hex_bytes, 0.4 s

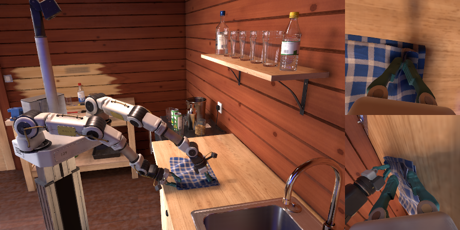R 3 738 1113, 87 49 3, -49 87 -2, 16. L 173 747 1157, 47 88 0, 1 0 -100, 2. Camera 1678, -1 32 95, 100 3 0

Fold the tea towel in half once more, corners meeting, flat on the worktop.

8038AC68B800800800C677FF8397F88007F8801AC2
